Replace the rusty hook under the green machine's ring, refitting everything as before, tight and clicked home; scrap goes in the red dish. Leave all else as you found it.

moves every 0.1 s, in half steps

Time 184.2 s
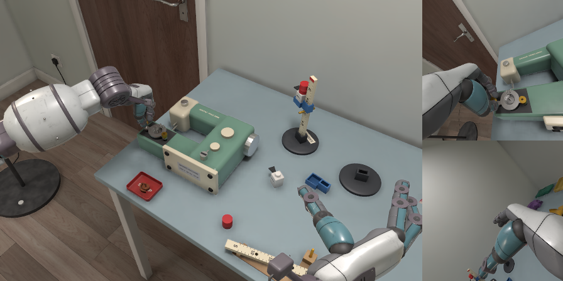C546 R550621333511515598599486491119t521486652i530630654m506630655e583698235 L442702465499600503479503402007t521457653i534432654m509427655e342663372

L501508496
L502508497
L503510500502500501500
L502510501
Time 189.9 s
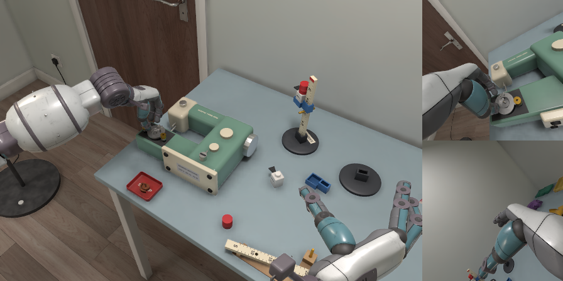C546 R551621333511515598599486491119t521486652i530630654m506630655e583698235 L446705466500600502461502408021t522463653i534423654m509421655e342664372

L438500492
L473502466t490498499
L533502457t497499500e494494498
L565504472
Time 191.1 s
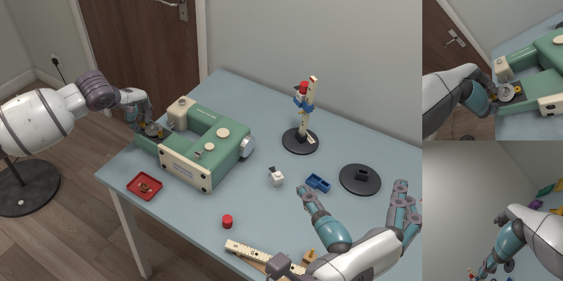C546 R550621333511515598599486491119t521486652i530630654m506630655e583698236 L438705464501600503462503407024t521463654i534419656m509417656e336664370

L564500502t501500500e547498521
L521500534e536500515
L464502546i501496501
L434504530i501496501
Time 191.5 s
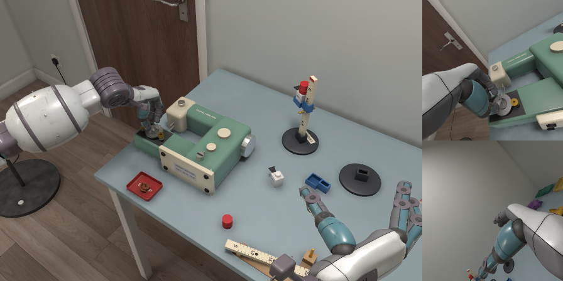C546 R551621333511515598599486491119t521486652i530630654m506630655e583697235 L446705466500600502461502408020t521463654i533423655m509421655e342663372

L441500492i500499500
L473502466t490500500
L530502458t495499499
L566502473t499500500e527494514
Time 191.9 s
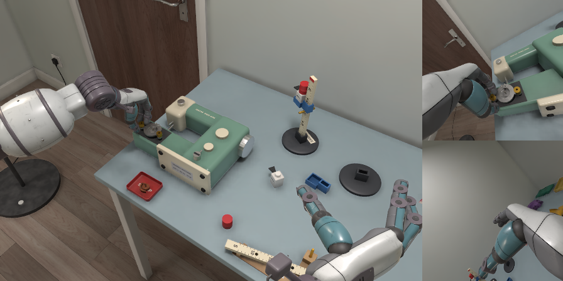C546 R550621333511515598599486491119t521486652i530630654m506630655e583698235 L438705463501600503462503407024t521463654i534421655m509416656e336664369

L565502505e544494522
L521498534m500503499
L468498544m500501500
L437502529i502491503
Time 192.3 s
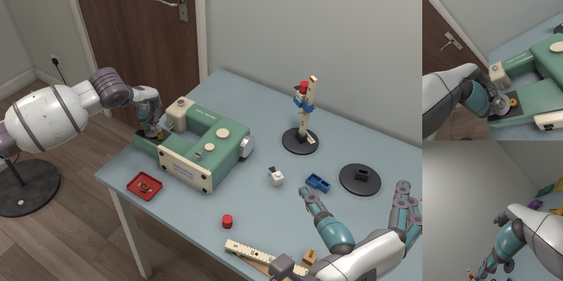C546 R551621333511515598599486491119t521486652i530630654m506630655e583698236 L446705466501600503461503408019t521463654i533425654m509421655e342663372

L442502493i501497501
L476502466t493498499
L532502459i500501500
L565500475i499501499e530496513
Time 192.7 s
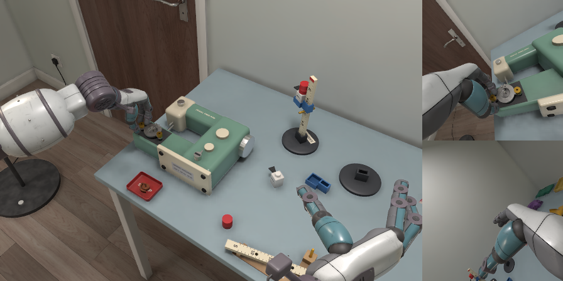C546 R550621333511515598599486491119t521486652i530630654m506630655e583698236 L438705464501600503462503408022t521463653i534420655m509421655e336664370

L564502506t501500500m500503498
L520498536m500502499
L468502541i502495501
L444504533i502493502
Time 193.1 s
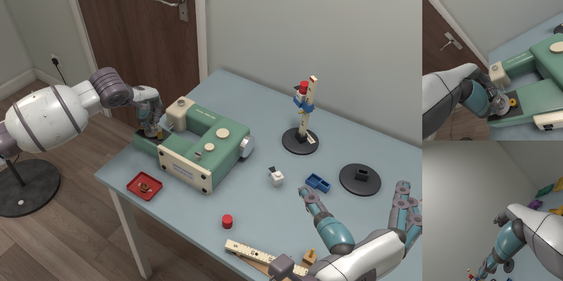C546 R551621333511515598599486491119t521486652i530630654m506630655e583698235 L446705466501600502461502408020t522463653i533424654m509421654e342664372

L466502504i501498501
L498500486t494498499
L512502484t493496499i500501500
L510500490t495497499
